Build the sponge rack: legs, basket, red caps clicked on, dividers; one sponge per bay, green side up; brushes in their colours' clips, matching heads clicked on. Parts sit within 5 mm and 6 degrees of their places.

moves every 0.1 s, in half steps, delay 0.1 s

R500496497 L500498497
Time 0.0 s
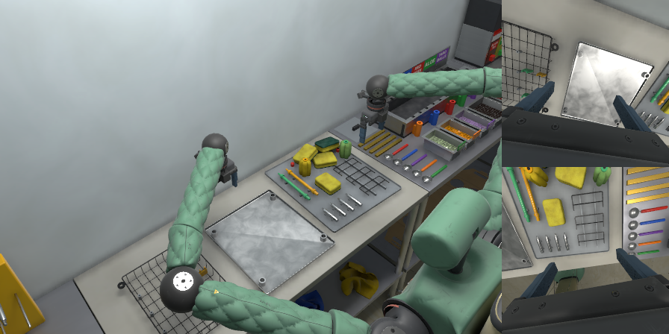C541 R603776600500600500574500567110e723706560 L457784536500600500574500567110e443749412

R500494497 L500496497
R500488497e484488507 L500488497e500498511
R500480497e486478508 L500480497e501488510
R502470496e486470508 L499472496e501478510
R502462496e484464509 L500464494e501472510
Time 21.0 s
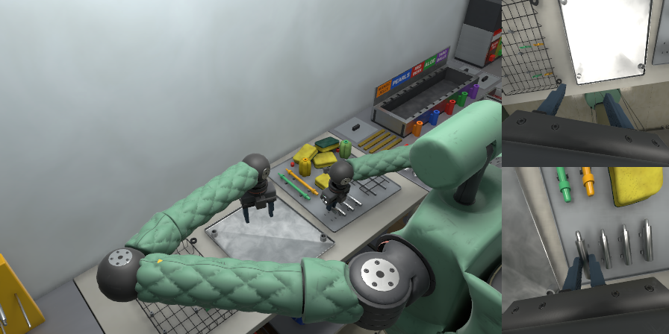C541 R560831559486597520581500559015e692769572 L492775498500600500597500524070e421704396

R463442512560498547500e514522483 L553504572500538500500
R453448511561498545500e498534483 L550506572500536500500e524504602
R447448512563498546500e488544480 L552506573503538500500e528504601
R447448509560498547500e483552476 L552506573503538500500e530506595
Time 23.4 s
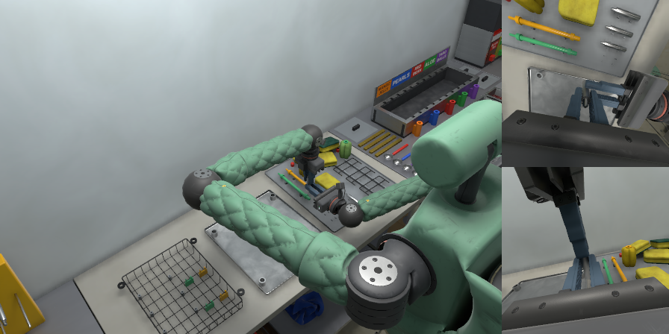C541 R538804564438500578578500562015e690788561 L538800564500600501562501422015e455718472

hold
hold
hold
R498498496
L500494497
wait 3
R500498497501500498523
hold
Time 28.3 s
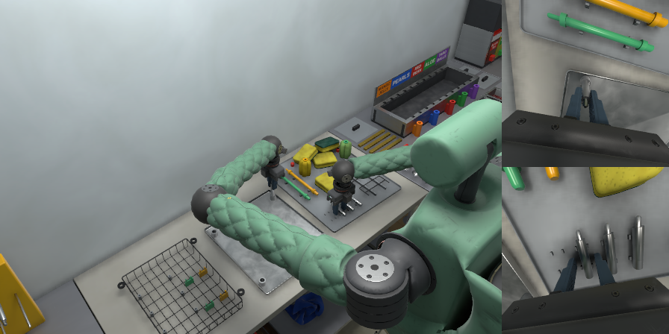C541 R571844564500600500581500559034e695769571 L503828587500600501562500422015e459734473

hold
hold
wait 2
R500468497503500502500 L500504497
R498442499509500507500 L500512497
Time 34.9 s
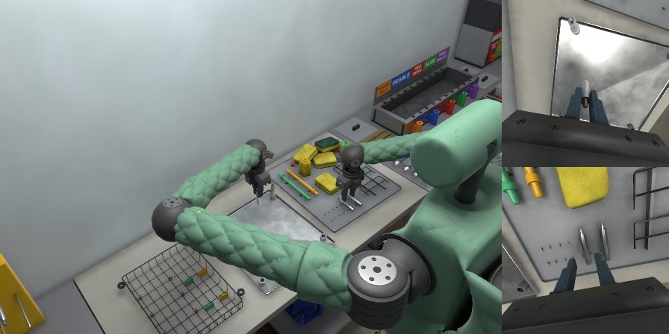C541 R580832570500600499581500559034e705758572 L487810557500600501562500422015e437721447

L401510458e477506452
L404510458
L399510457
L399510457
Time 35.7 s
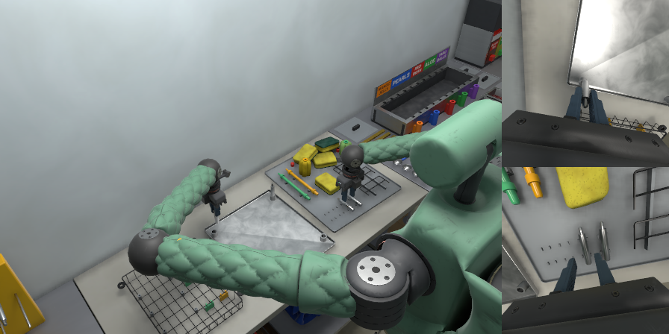C541 R580831570500600500581500559034e705757572 L447817542500600500562500422015e427722422

L494516495e506518515
hold
hold
hold
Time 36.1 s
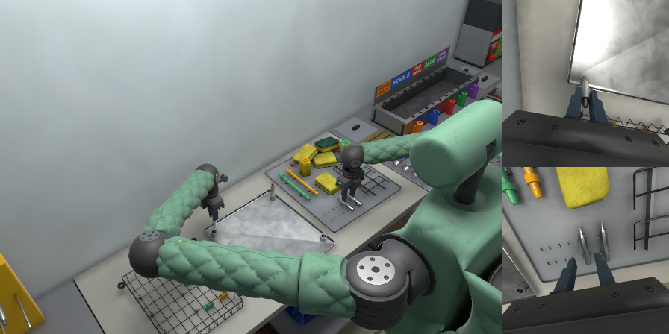C541 R580832570500600499581500559034e705758572 L445821541500600500562500422015e427724421

hold
hold
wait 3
R500516497 L495510494
R500534497 L489522489
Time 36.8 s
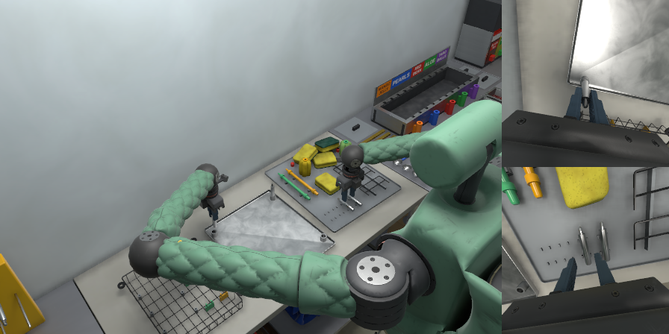C541 R580832570500600499581500559034e705758572 L445820541500600500562500422015e427724421

R500540497503500500500 L489524489
R500534497 L495516494
R500530497 L498512496
R500524497 L501510496
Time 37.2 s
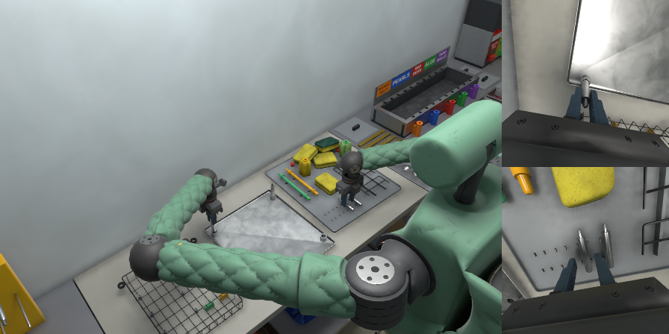C541 R580840570500600501581500559034e704761571 L444825540500600500562500422015e427727421

R500514497 L500506497
hold
hold
R500496497500500500466
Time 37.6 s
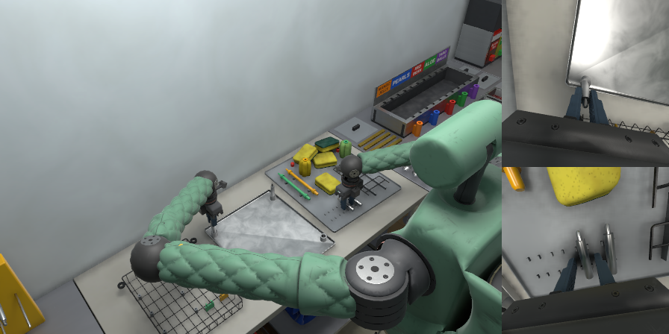C541 R580844570500600501581500559034e704763570 L444827540500600500562500422015e427728421

hold
hold
hold
hold
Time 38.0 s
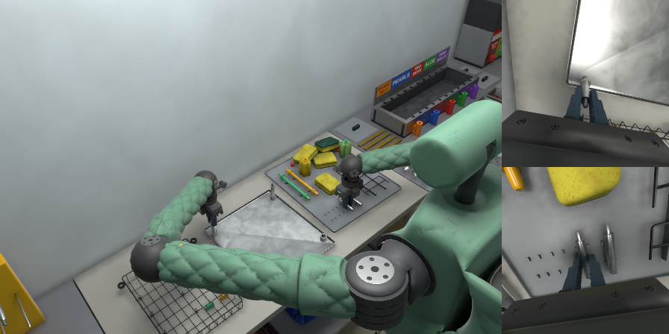C541 R580843570500600500581500559015e704763570 L444827540500600500562500422015e427728421

hold
R498470499503500502500 L500504497
R499442502509500507500e505478506 L500512497
R495432506530500521500e526472500 L500516497500500500500
R491436508547498534500 L500514497500500500525
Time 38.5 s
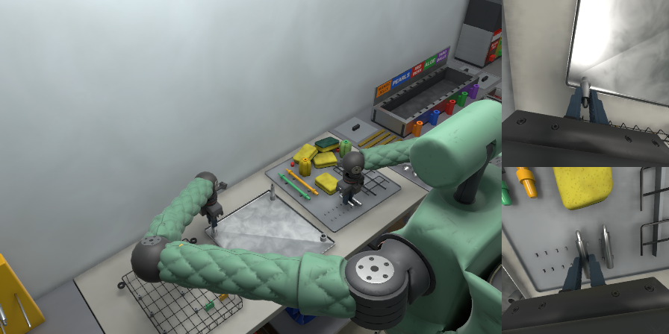C541 R579836571496600506581500558015e705760570 L444829540500600500562500422015e427728421

R484438511555498543500 L502508497
R476438514560498547500
R466444517561498545500 L500498497
R459450516560498544500
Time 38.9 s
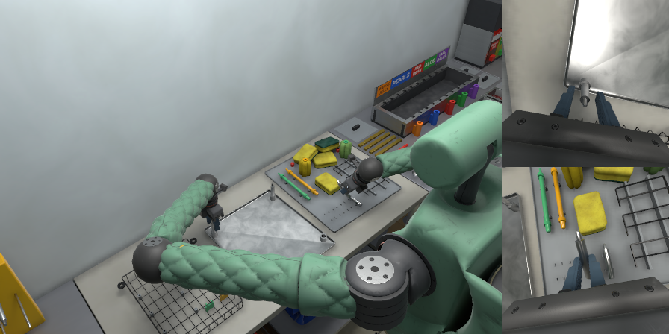C541 R575823574467583544580501560015e716756566 L444831539500600500562500422040e428730421

R454450517560498544500e498540483
R453448514560498544500e490548484
R453448514558498543500e484558482
R456448511560498544500e479568478
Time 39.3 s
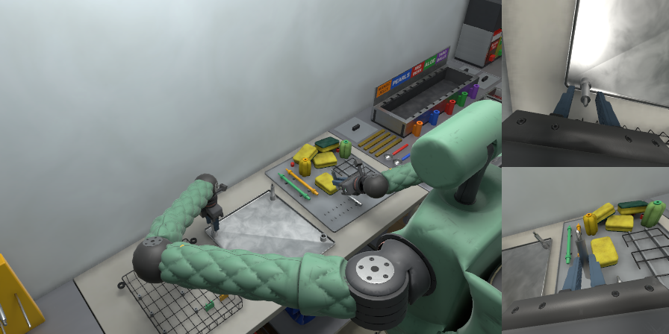C541 R566813578445544571579500561015e718763562 L443831539500600500562500422040e428730422

R463452509552498541500e474560482 L501476498
R471464505541498532500 L501450498
R483478502526498518500 L516434502e500474510
R494490498512500507500 L537432508e504474524
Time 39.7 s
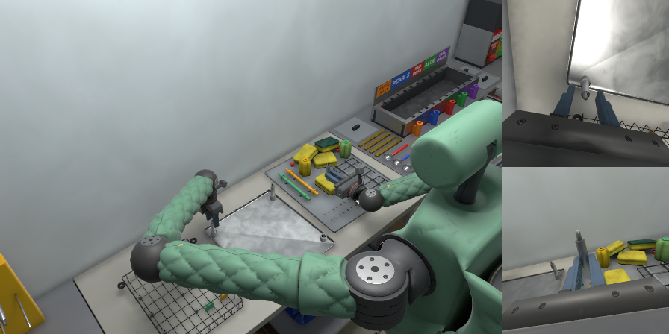C541 R558804581438503578578500562015e714774558 L444825540500600500562500422040e427728421

L564442519e510480539
L586454529e517486554
L601466533
L601464536
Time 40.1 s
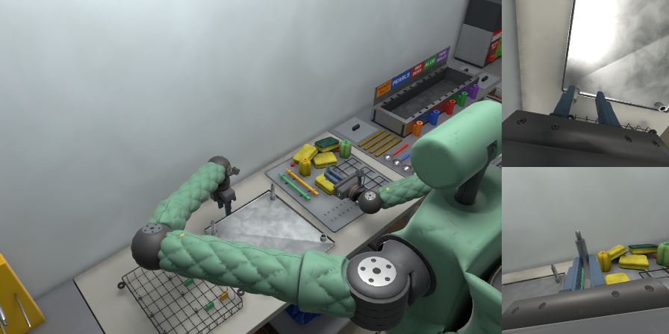C541 R558804580438500578578499562015e714776557 L459814545500600500562500422040e428721426

L604464536
L602466532e530494569
L599466532e533490571
L599464532e536496571
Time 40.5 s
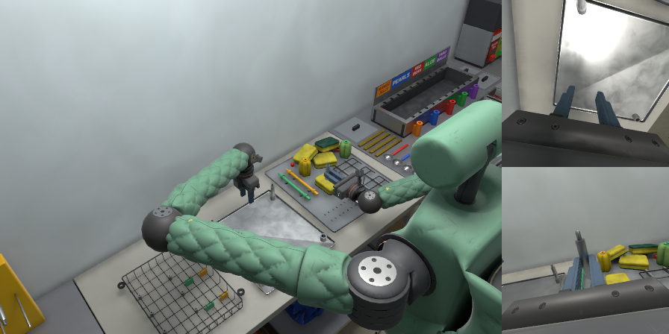C541 R558804581438500578578499562015e714776558 L481807553500600500562500422040e433719438

L601464533e537494570
L599466532
L599466532
L603462534
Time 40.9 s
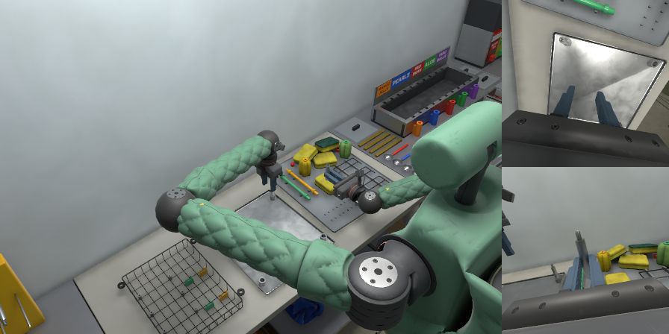C541 R558804581438500578578499562015e714777558 L503800560500600500562500422040e440717451

L603464534e552492573
L601466533e556488574
L599464532
L602464532
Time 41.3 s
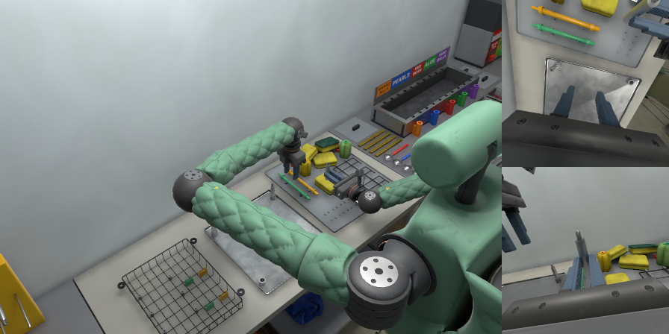C541 R558804581438500578578499562015e713776558 L525793568500600500562500422040e450714466

L602466532
L604464533e572492574
L598472531e571492568
L593480530e572502564
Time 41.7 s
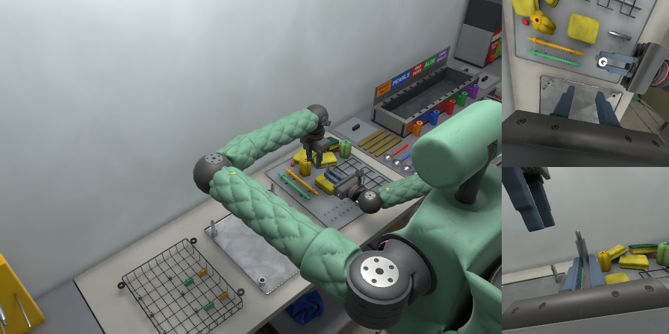C541 R558804581438500578578499562015e713777558 L547786576500600500562500422040e463711480

L568514520
L534552509
L507570501
L497564498500500500460e515542510
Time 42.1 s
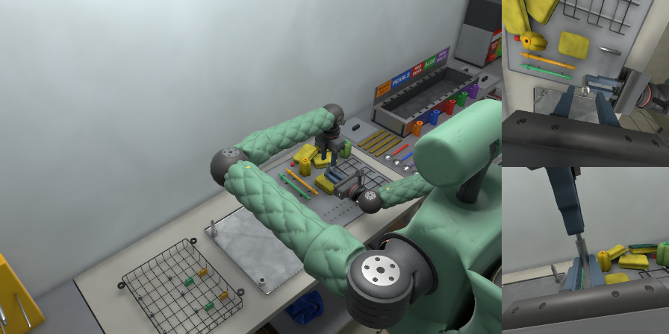C541 R558804581438500578578499562015e713777558 L559793580500600500562500422040e473714489

L498540496
L501514496
hold
hold
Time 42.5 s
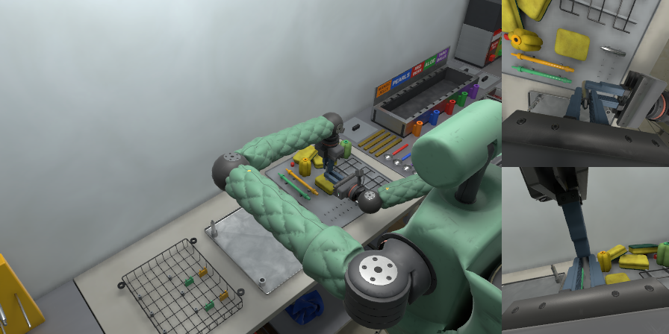C541 R558804581438500578578499562015e713777558 L559800580500600499562500422015e474719490

hold
hold
hold
hold
